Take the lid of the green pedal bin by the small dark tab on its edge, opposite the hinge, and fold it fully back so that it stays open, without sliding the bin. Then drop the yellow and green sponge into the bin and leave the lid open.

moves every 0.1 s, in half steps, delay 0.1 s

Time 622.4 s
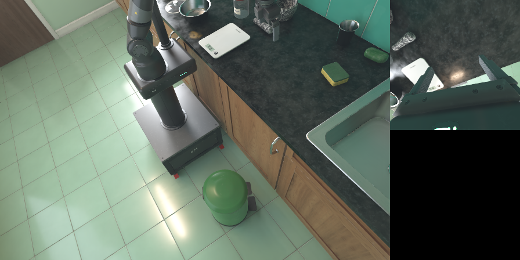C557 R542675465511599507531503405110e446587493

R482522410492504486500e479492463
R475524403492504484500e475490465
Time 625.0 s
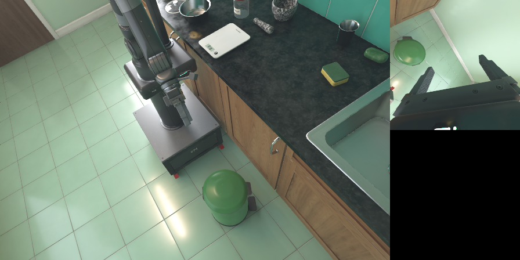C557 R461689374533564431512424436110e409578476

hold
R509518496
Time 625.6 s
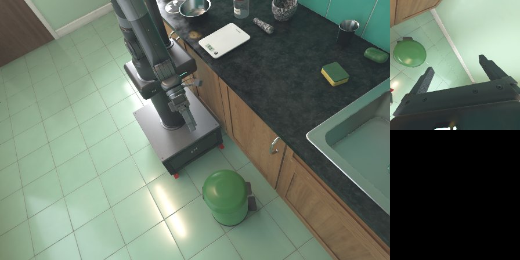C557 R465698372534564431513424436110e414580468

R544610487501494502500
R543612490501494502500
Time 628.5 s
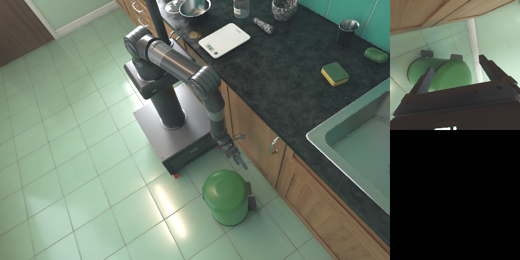C557 R506824385546566441532426441110e476684416

R525560454497508508500
R526570447497508508460
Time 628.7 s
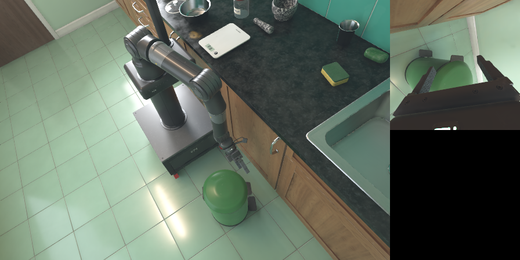C557 R508829381543567439532426441097e476688417

R526570445497508508460
R521558449496506506460
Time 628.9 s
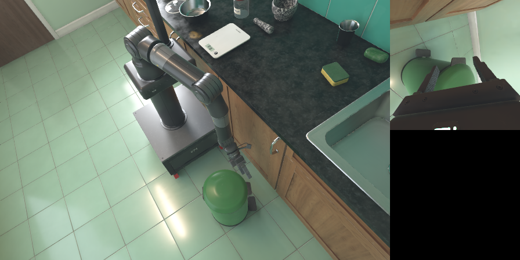C557 R511837376539567437533426441079e477695418

R517542457497504503460
R515528466498502501465e497538508
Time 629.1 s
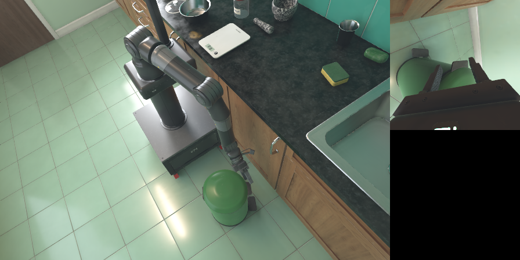C557 R513842371537567435533426442061e477703420

R511520474500500500500e496528506
R508512486
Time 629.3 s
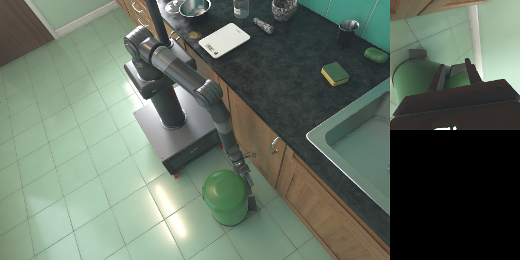C557 R514845368536567435533426442043e476707421

hold
hold
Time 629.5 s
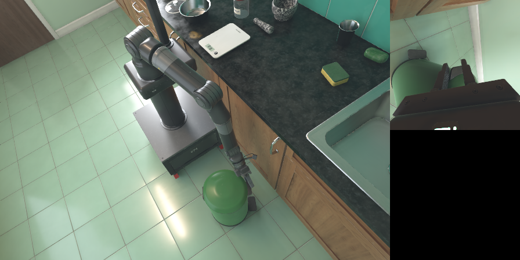C557 R515846367536567435533426442031e476709421

R499498498
hold
R499498498500500500497
R497496499
R497492497499502498500
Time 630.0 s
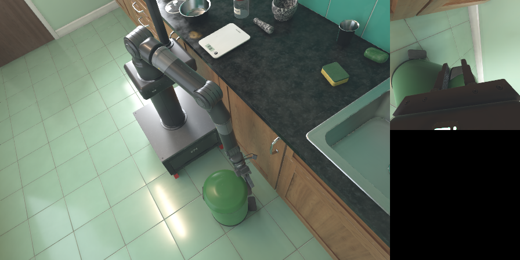C557 R515846367536567435533426442031e476709421

R495482498500508494500
R492470497500514489500
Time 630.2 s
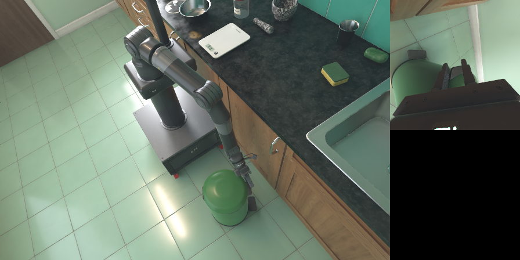C557 R515845367536567435531425441031e476709421

R488458498502520482500
R486452497503524480500
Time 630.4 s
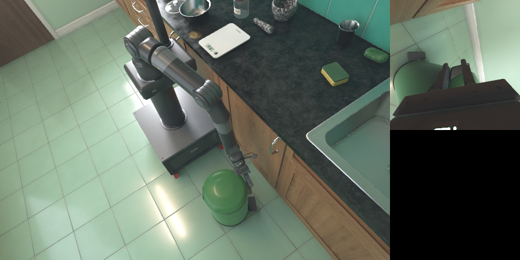C557 R514842366536565433525424440030e475706420

R484448498504526477497
R486446497504526477500
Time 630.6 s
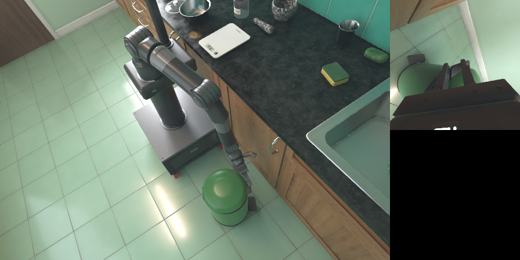C557 R513837366535563431514424437028e474703417

R484446498504526477497
R484448498504526477500
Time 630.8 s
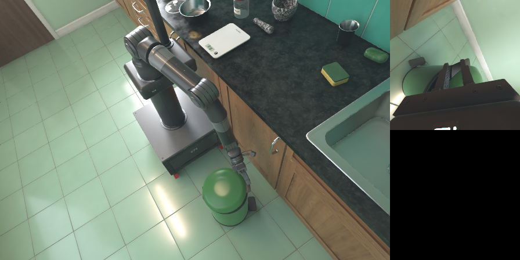C557 R511832366534561429502424435027e473698415

R481448497506526476500e483456479
R481448497506526478497
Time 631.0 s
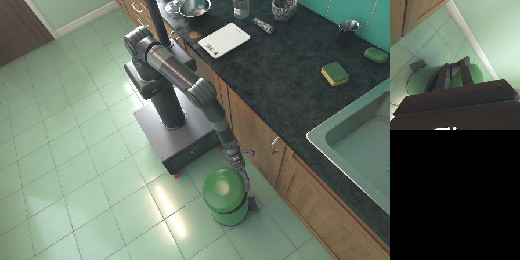C557 R510827366532560427490425434025e471694412

R480448497506524478500
R478450498508524476500
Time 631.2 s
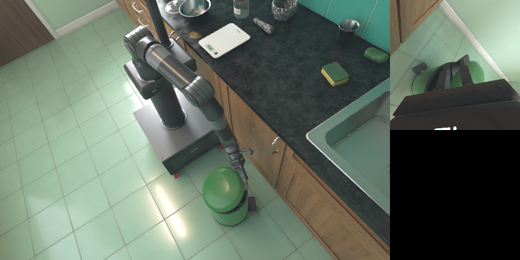C557 R508822366530559425478428434024e469690410

R475448497508524476497
R473450496508526477500
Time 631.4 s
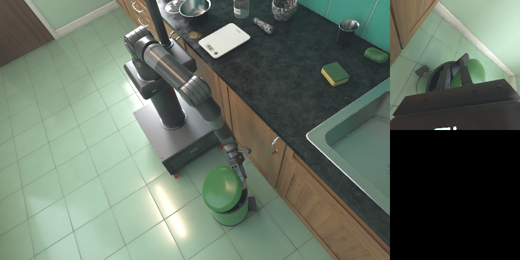C557 R506817366529559425467432434023e466685407

R473450496508524477500
R469450497510524477497
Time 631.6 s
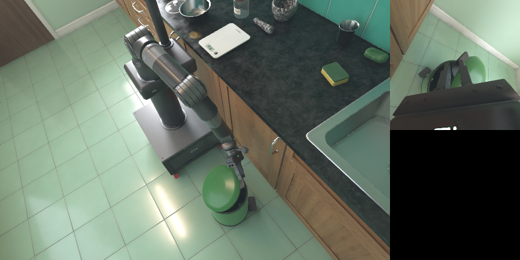C557 R503812366527559424456437436021e463681405

R466450496509524475500
R464450495509524475500
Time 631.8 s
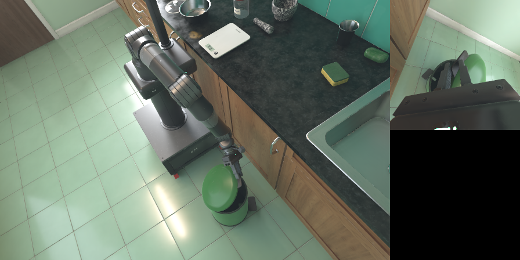C557 R500807366526560424446444437020e459677402

R459452495510522477497
R457452495512522476500
